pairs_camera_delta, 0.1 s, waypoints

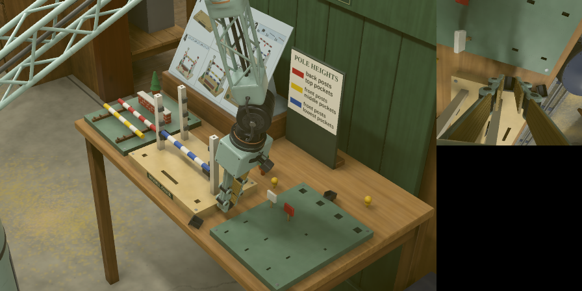R 27 149 1739, -18 69 70, -70 41 -59, 23. Camera 1938, -1 -83 -56

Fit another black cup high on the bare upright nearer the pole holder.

position x=+20 y=-64 z=-31 rotation rx=-0.2 ry=-0.6 rz=+0.6 grip=-23
